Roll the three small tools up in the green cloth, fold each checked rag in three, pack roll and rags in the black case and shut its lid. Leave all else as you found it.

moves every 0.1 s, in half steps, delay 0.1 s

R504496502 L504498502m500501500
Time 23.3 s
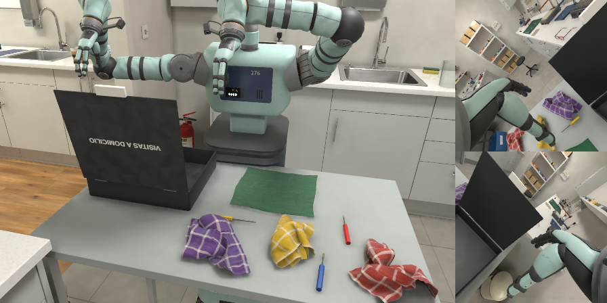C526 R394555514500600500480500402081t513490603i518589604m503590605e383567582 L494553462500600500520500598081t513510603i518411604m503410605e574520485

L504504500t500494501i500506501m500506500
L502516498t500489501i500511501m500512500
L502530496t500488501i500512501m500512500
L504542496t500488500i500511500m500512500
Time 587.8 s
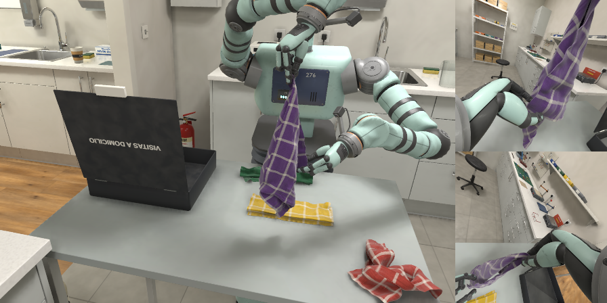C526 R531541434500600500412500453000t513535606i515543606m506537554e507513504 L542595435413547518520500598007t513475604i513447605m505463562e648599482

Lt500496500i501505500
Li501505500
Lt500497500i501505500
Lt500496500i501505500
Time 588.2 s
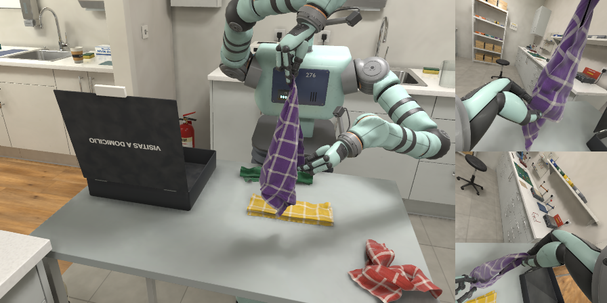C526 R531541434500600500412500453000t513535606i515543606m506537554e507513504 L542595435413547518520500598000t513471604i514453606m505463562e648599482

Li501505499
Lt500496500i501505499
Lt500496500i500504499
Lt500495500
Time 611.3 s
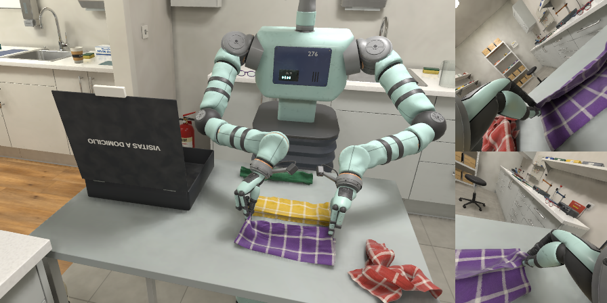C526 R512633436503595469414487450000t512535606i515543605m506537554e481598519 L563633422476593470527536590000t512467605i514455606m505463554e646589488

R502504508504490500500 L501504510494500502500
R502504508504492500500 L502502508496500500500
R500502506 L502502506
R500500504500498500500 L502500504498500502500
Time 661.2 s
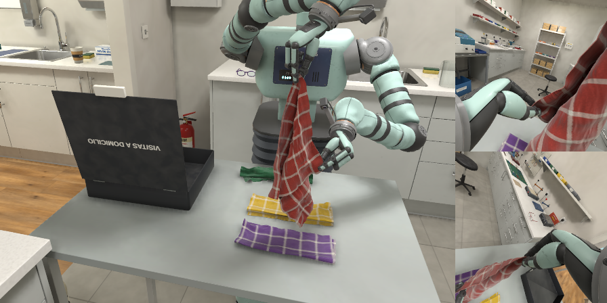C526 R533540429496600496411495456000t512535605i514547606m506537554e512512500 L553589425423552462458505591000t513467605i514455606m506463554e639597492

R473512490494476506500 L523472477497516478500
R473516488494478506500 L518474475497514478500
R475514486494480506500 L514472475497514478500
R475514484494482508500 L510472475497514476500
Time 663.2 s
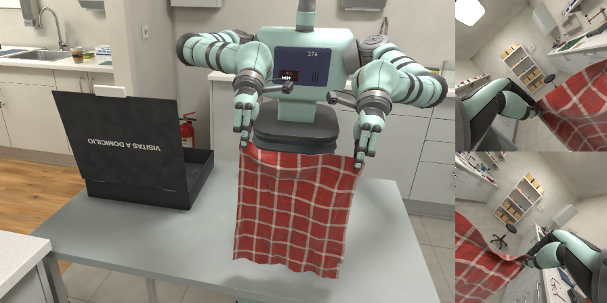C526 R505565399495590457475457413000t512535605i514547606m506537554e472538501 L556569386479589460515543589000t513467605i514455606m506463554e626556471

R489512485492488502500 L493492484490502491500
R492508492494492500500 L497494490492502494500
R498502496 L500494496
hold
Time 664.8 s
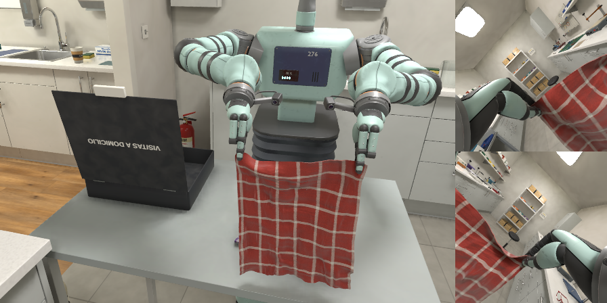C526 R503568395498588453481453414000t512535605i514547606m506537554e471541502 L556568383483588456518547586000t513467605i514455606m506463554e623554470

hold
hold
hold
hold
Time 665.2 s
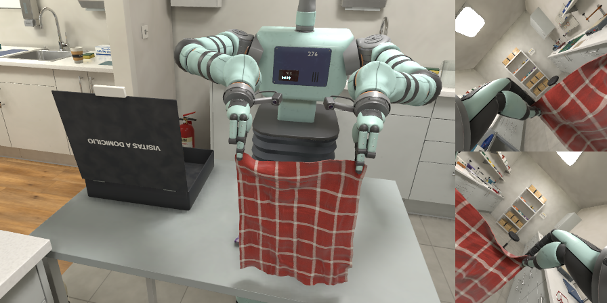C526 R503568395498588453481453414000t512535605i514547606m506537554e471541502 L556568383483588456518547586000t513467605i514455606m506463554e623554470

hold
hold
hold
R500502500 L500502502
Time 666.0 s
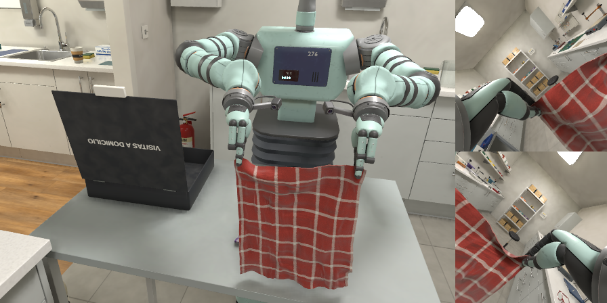C526 R503572394498588453481453414000t512535605i514547606m506537554e472543501 L555571382483588456518547586000t513467605i514455606m506463554e623556471

R502528508e502512498 L503530512
R503530516 L505530518
R505528522 L507528522
R506528526 L506526526e516516505
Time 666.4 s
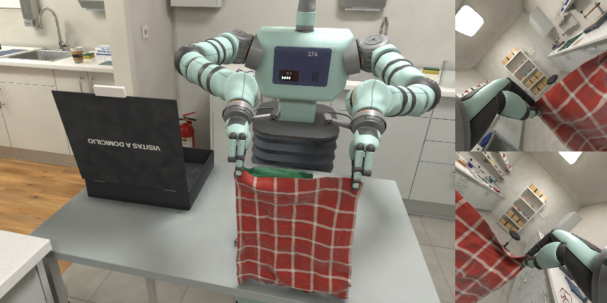C526 R503579396498588453481453414000t512535605i514547606m506537554e470546502 L556579385483588455518547586000t513467605i514455606m506463554e626561472

R506526528 L504526528
R506524528 L504526530
R506526530 L506524530
R506524532 L508524531
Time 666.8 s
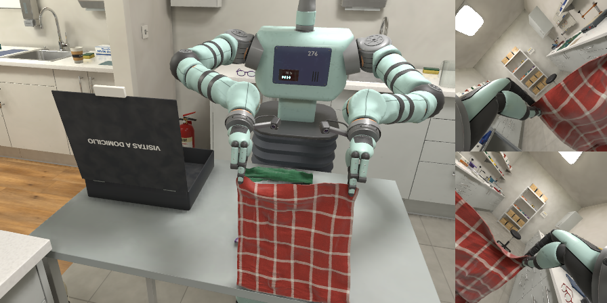C526 R505585402498588452481453414000t512535605i514547606m506537554e466550504 L557585391483588455518547586000t513467605i514455606m506463554e630566474

R506522532 L508522533
R508520533 L506520532
R508520533 L506522532
R506522532 L508522533
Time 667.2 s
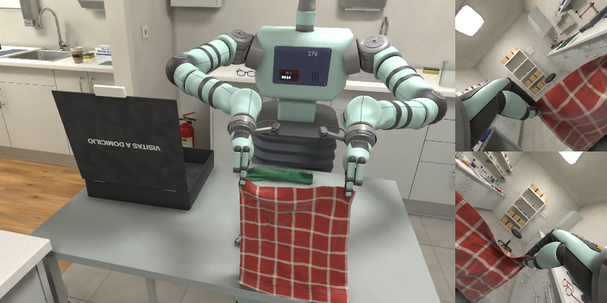C526 R506591409498588452481453414000t512535605i514547606m506537554e463554507 L559591398483588455518547586000t513467605i514455606m506463554e635571476

R506520534e487510509 L508520535
R508520535 L506518534e515514509
R508518533 L508518533e515512509
R506514530 L506514528e512512509
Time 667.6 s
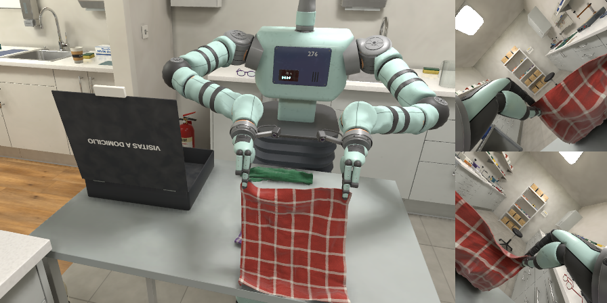C526 R508596416498588452481453414000t512535605i514547606m506537554e460556509 L560596405483588455518547586000t513467605i514455606m506463554e639575478

R504514526 L504514526e508514508
R503508518 L503508520e506510506
R503506514 L503506514e504506504
hold
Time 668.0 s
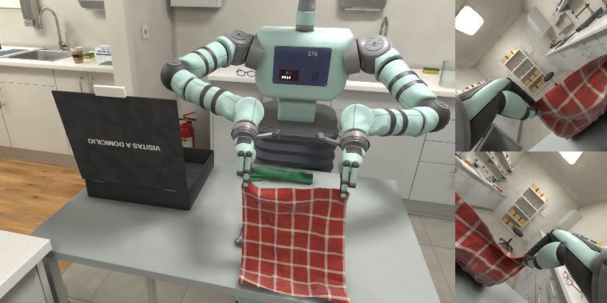C526 R508599420498588453481453414000t512535605i514547606m506537554e458558511 L561599409483588455518547586000t513467605i514455606m506463554e641578480

hold
hold
hold
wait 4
R502496506 L502498506
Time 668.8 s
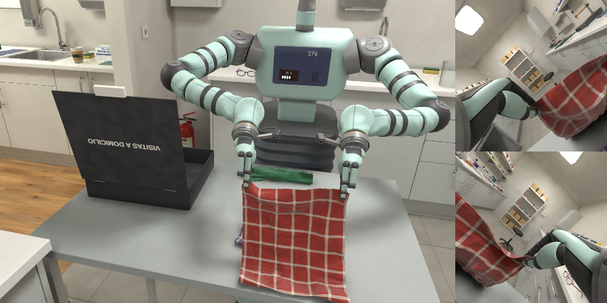C526 R508599421498588453481453414000t512535605i514547606m506537554e458558511 L561599409483588456518547586000t513467605i514455606m506463554e641578480

R502498508 L502498508
R501498510 L503496510
R503496514 L503496514
R503496518 L503496518
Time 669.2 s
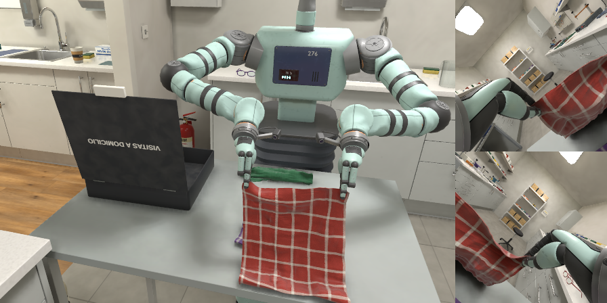C526 R509599422498588453481453414000t512535605i514547606m506537554e458559512 L562599411483588456518547586000t513467605i514455606m506463554e642578481

R503496518 L505496518
R505496518 L505496516
R503498516 L503498514
R503498510 L501498512
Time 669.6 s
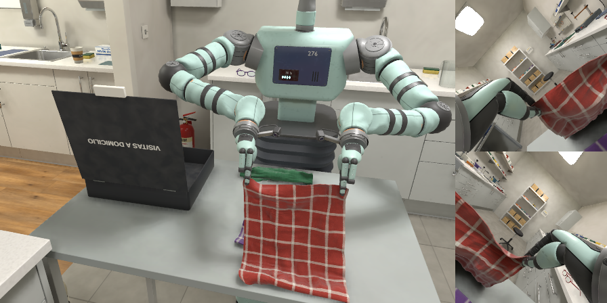C526 R509599426498588453481453414000t512535605i514547606m506537554e456559513 L562599414483588456518547586000t513467605i514455606m506463554e644579482

R502496508 L501498510
R502496506
hold
hold
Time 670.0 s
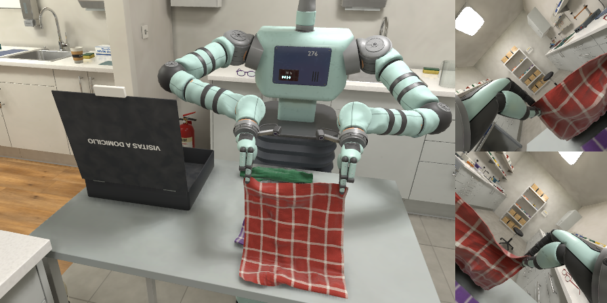C526 R510599427498588453481453414000t512535605i514547606m506537554e456559513 L563599415483588456518547586000t513467605i514455606m506463554e644580482

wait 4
R498498498 L500496498
R498498492 L498496492
R497498486 L497498486
R495498480 L495498480
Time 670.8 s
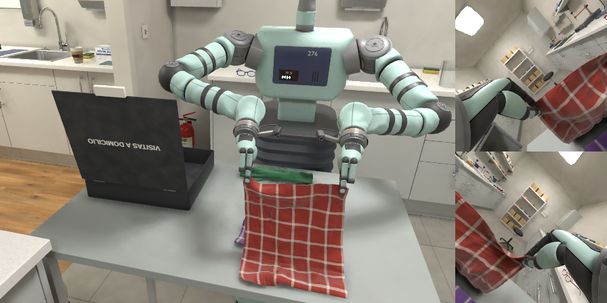C526 R509599425498588453481453414000t512535605i514547606m506537554e457559512 L562599413483588456519547586000t513467605i514455606m506463554e643579482

R495498476 L495500476
R494500472 L494500472
R494502470e515494485 L494502470e481488487
R494504470 L494504470e481488489
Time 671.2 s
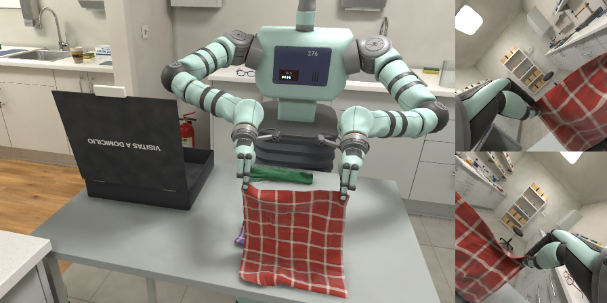C526 R508600418498588453481453414000t512535605i514547606m506537554e460559510 L561600407484588456519547586000t513467605i514455606m506463554e640577480

R494504470 L494504470e479492491
R494504472 L494504472e477492491
R494506472 L494506472
R494508472 L496508472
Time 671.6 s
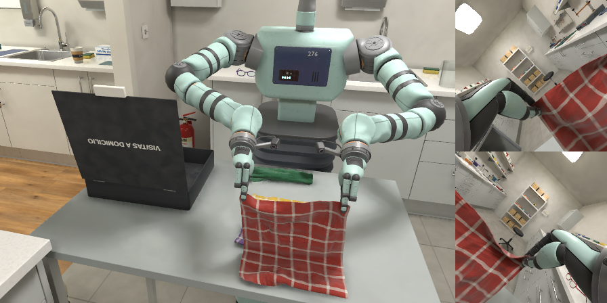C526 R506602410498588453481453414000t512535605i514547606m506537554e464559507 L559602399483588456518547586000t513467605i514455606m506463554e635576478

R494512474 L494510474
R493514476498498502500 L493512476
R495514476 L495516476498500500500
R495516476498500500500 L495516476
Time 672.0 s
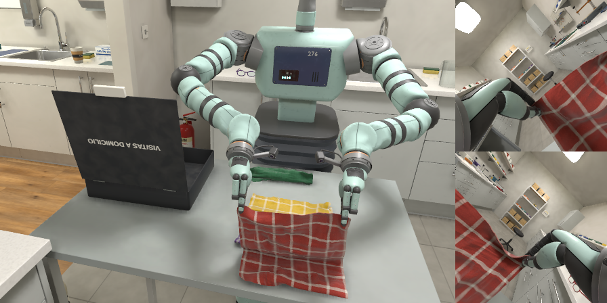C526 R505606404498588452482453414000t512535605i514547606m506537554e468561505 L558606393483588455519547586000t513467605i514455606m506463554e630576477

R495516476 L495514476498500502500
R495516476 L495516476
R495516478498500500500 L495518478498500500500
R495518478 L495518478
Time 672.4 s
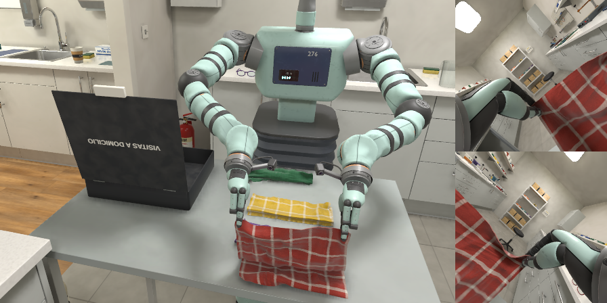C526 R504610398498587452482452414000t512535605i514547606m506537554e474564503 L557610386483587455518548586000t513467605i514455606m506463554e624576476

R495520480498500502500 L495518480498498500500
R495520480 L495520480
R495520482498500500500 L495522482498500500500
R497520482 L495520482
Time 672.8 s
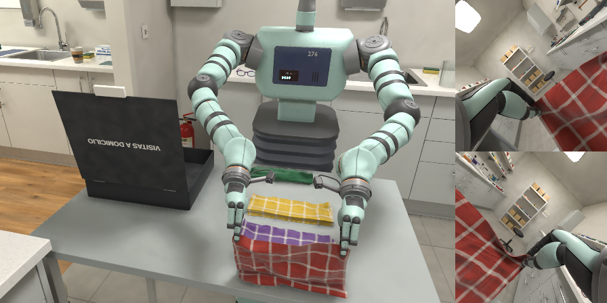C526 R503616392498587451482451415000t512535605i514547606m506537554e482567500 L555616381483587454518549585000t513467605i514455606m506463554e616576476

R497520484498502500500 L497518484498500502500
R497514488 L499514488
R498508494 L498508494498500500500
R500504498498500502500 L500504498
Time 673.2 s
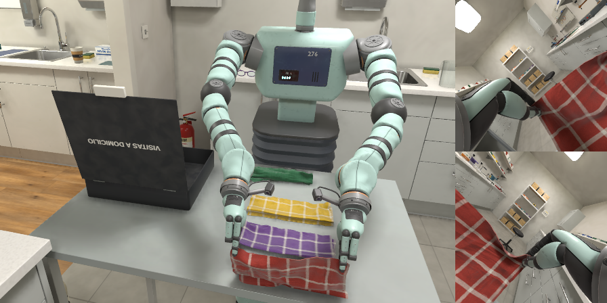C526 R502620388497587450482451415000t512535605i514547606m506537554e491570499 L554620377483586453518550585000t513467605i514455606m506463554e607575477

hold
hold
hold
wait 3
R500494508 L502494506
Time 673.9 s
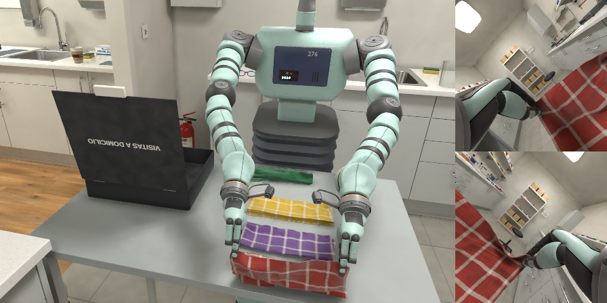C526 R502621388497586449482450415000t512535605i514547606m506537554e493570499 L554620377483586453518550585000t513467605i514455606m506463554e606575477

hold
hold
L502496506
hold
hold
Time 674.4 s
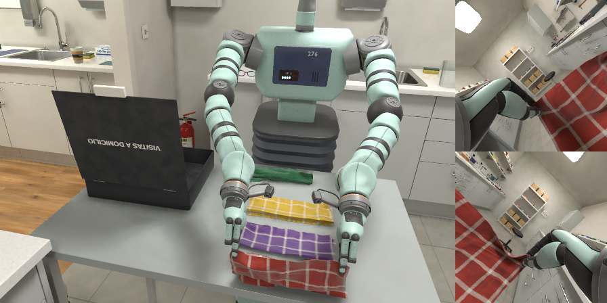C526 R502620388497586450482450415000t512535605i514547606m506537554e492570499 L554620377483586453518550585000t513467605i514455606m506463554e606575477

hold
R501498510 L504500508
R503504514 L503504512
R503508516 L503508516
R503512518 L505510518
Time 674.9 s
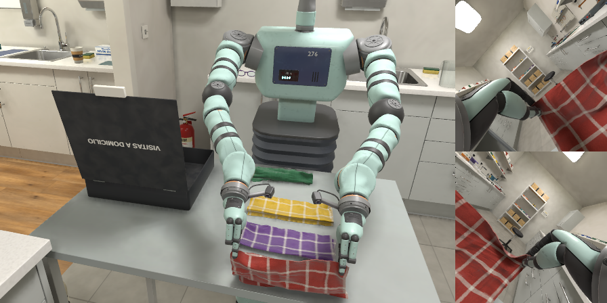C526 R502622390497586449482450415000t512535605i514547606m506537554e490571500 L555622378483586453518550585000t513467605i514455606m506463554e608577478

R505516524 L507514522
R506516528e482508507 L506518528
R506518528502500498500 L506516530502500500500
R504516530 L506514530e522512503
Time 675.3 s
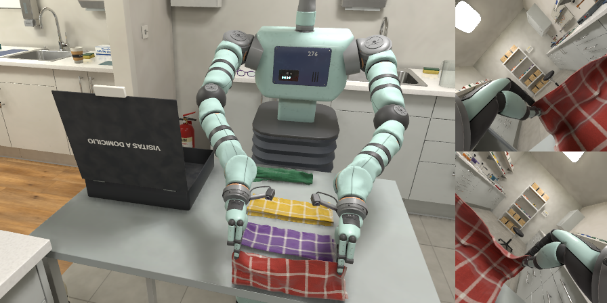C526 R503627395497587450482450415000t512535605i514547606m506537554e485573502 L556626383483587453518550585000t513467605i514455606m506463554e614581479

R506516530502500500500 L506516530
R504516530502500500500 L508516529502500500500
R506516530502498500500 L506516528
R506516528 L506518528502500500500
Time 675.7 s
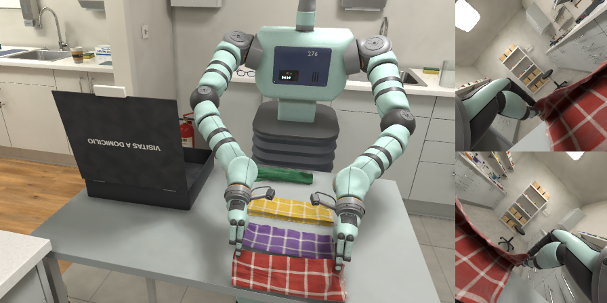C526 R504631401497587451482451414000t512535605i514547606m506537554e479576505 L557631389483587454518549586000t513467605i514455606m506463554e620585481

R506516528502500498500 L504516528502500498500
R506518528 L504516528
R506518526502500500500 L506518528502500500500
R504518526 L506518526
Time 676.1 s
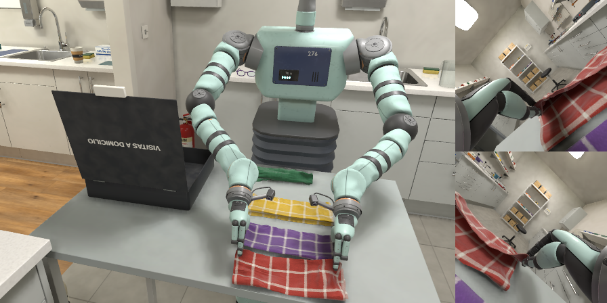C526 R506636407498588452482453414000t512535605i514547606m506537554e477579508 L558635395484588455518547586000t513467605i514455606m506463554e624589484

R505514524 L507516522
R505514520 L505512518
R503510514 L503510514
R501506510 L501506512
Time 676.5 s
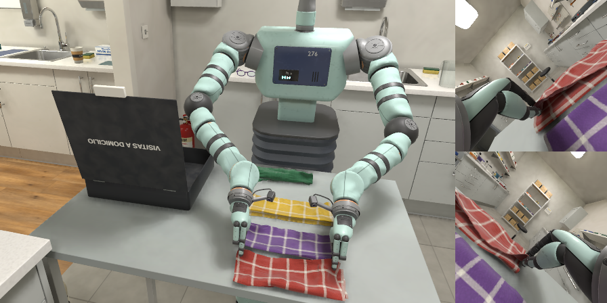C526 R507639410498588453482453414000t512535605i514547606m506537554e475582510 L559639399484588455518547586000t513467605i514455606m506463554e626593486

hold
R500496504
hold
hold
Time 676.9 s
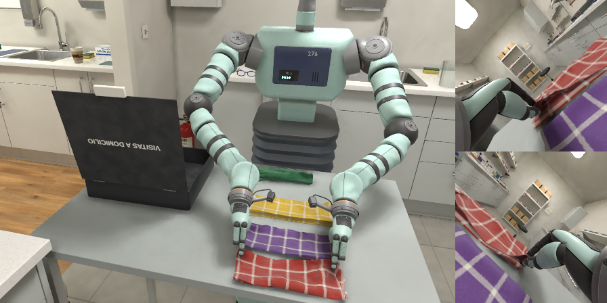C526 R507640411498588453482453414000t512535605i514547606m506537554e475583510 L559640400484588455518547586000t513467605i514455606m506463554e626593486

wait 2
R500496500 L500498500
R500498498
hold
R502496502 L500496502
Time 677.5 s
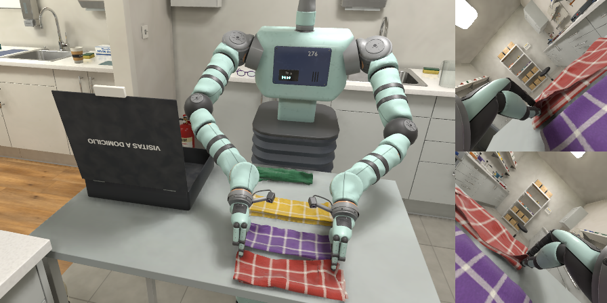C526 R506640410497588453482453414000t512535605i514547606m506537554e475583510 L559640399484588455518547586000t513467605i514455606m506463554e625593486

hold
hold
R500496504t501508497i501490497e502494494 Lt501492497i501509497
R502494504t501500499i500498499m500500503 L502494504t500500498i499501499m500500503
R502494506t501491499i499506499m500499506 L502494506t500508499i499491500m500501506
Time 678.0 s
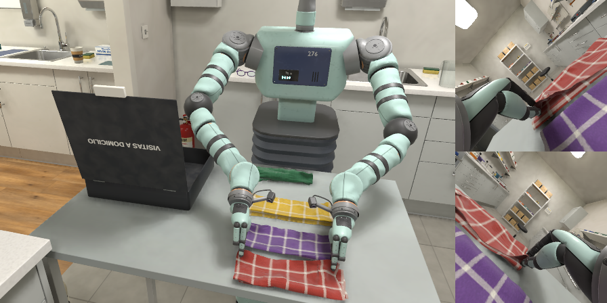C526 R507640411498588453482453414000t512534605i514546606m506537555e475582509 L559640400484588455518547586000t512468605i514456606m506463555e626593486

R500494508t501488499i499510499m500499507 L502494506t500510500i498488500m499500508
R500494508t501488499i499511499 L504492506t500509500i499488500
R500492508t500493500i499506500 L504492508i499494500m500500502
R499488510t500498500i500502500 L503488510i500498500
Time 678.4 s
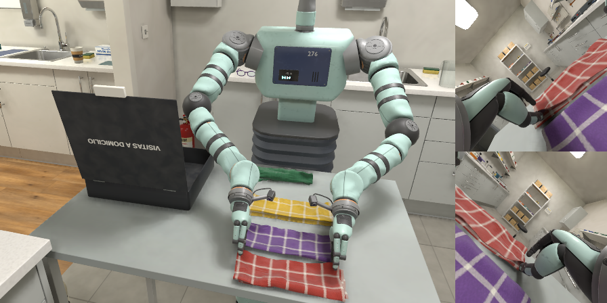C526 R507639412498588453482453414012t513522604i513556605m506536562e474581510 L560639401484588455518547586011t512478604i513444605m505463562e627593487

R501484512 L505482510
R499476514 L507476510e516490495
R499468514 L507468512
R499460514 L505460514
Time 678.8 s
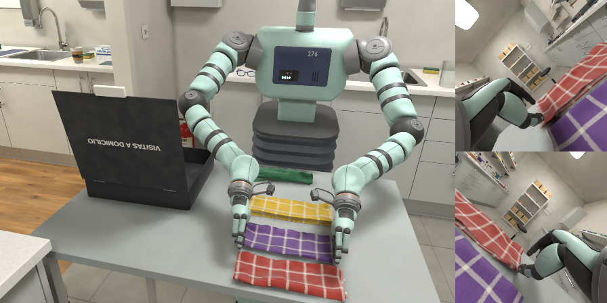C526 R506634414498588453482453414012t513522604i513556605m506536562e470580511 L561634403484588455518547586012t512478604i513444605m505464562e631592486

R499456514 L505456514
R499470510 L504470508
R502488504
hold
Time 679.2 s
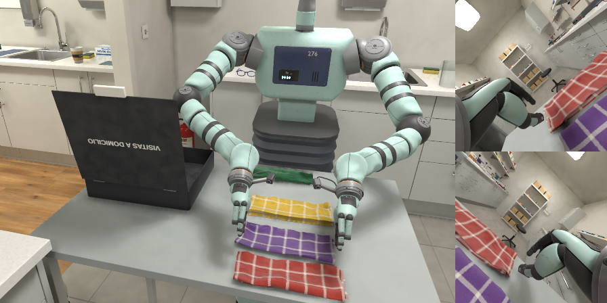C526 R506629416498588453482453414012t513522604i513556605m506536562e466577512 L562628404484588455518547586012t512478604i513444605m505464562e634591486

hold
L500496504
L500496504
R500492508502500500500 L500492506502500500500
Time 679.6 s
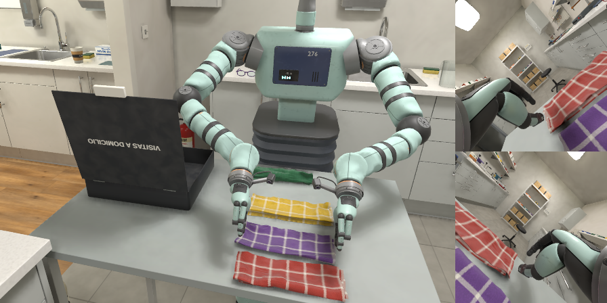C526 R506629416498588453482453414012t513522604i513556605m506536562e466577512 L562629404484588455518547586012t512478604i513444605m505464562e634591486

R499482512504500500500 L499482512504500498500
R501470518508502498500e486474497 L499470520506500496500
R500460526512502499500e480464497 L498460526510500495500
R500450536516500501500e474460500 L496450536514498495500
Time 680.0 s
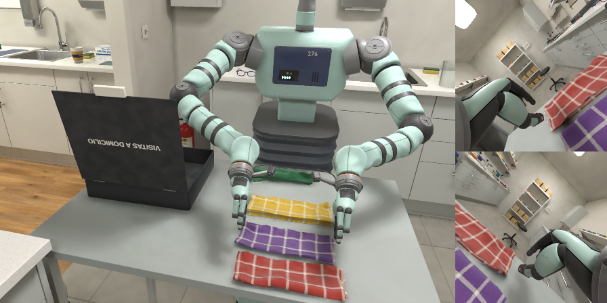C526 R506623420498591458481458411012t513522604i513556605m506536562e463572512 L561623408486591460519542589012t512478604i513444605m505464562e636589485

R501442544518500499500e472454502 L493440546518498493500e505474484
R501448554518502499500 L495446556519500491500e505478488
R500462564516502501500 L494462566514500493500e504496500
R502476574514500501500 L494476574510498497500e502510506
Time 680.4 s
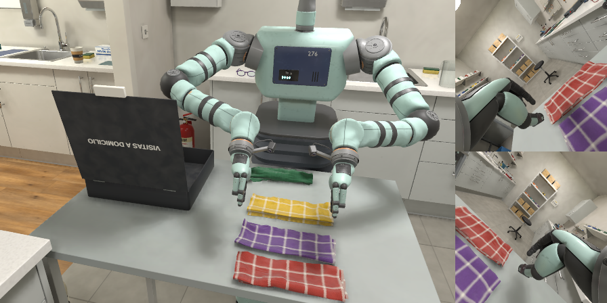C526 R506613432497595470480470407012t513522604i513556605m506536562e456564515 L560613420491595472520530593012t512478604i513444605m505464562e638586484

R501484578512500499500 L493484580508498496500e499516510
R501488578510500499500 L493488582510500495500
R501488580510500501500 L493490582510500497500
R503490580510502501500 L493490582510498497500
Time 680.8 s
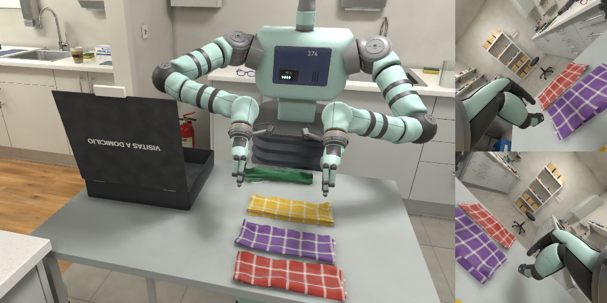C526 R506611449498597477481477405012t513522604i513556605m506536562e449561521 L558611438493597478520523595012t512478604i513444605m505464562e638590487

R503488580510502501500 L493488582508498496500
R502488572510500501500 L496490574508500496500e481522513
R502490562510500499500 L496492564508500496500e481518511
R503494550 L497494550506498496500
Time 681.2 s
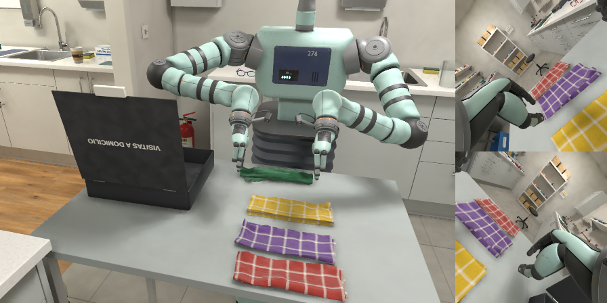C526 R507609465498599484480484403012t513522604i513556605m506536562e444559526 L557609454496599484521517596012t512478604i513444605m505464562e634596490

R502494536506500500500 L496494538504500498500
R501496522 L499496524504500498500
R501496510 L501496510
hold
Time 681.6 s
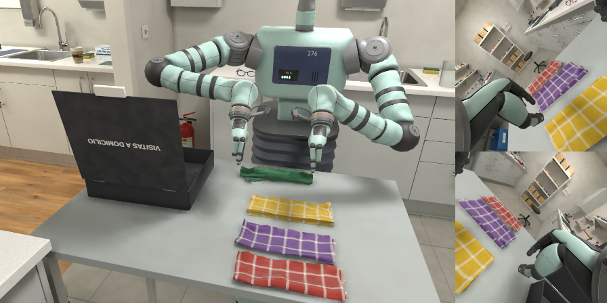C526 R507608471498599486480486403012t513522604i513556605m506536562e443559527 L557608460497599486520514597012t512478604i513444605m505464562e631599492

hold
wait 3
R504498500
hold
hold
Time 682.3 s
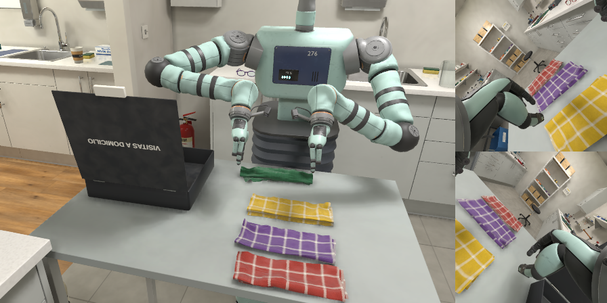C526 R507608470498599486480486403012t513522604i513556605m506536562e443559527 L557608460497599486520514597012t512478604i513444605m505464562e631599492

hold
B496500500
B486500500
B471500500
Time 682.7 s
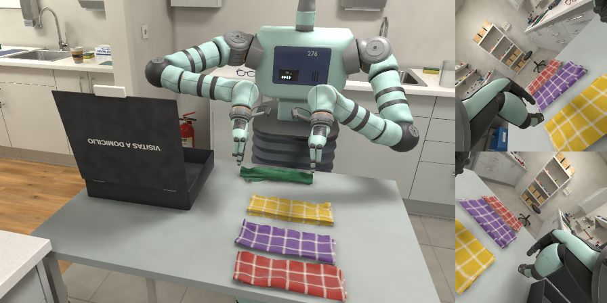C526 R507609472498599487480487403012t513522604i513556605m506536562e444559530 L557609461497599487520513597012t512478604i513444605m505464562e631599495

R503492514 B458500500
B449500500
B445500500
B446500500
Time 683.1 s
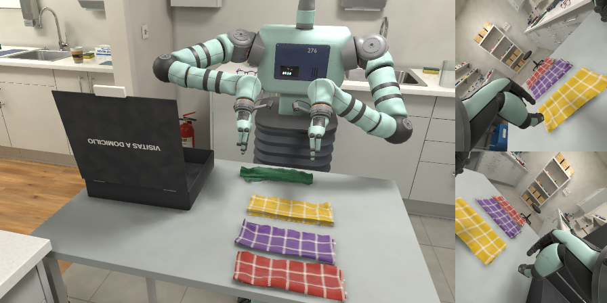C526 R512608495498599486480486403012t513522604i513556605m506536562e448559551 L562608484497599486520514597012t512478604i513444605m505464562e636599516

B453500500
B463500500
B477500500
B491500500
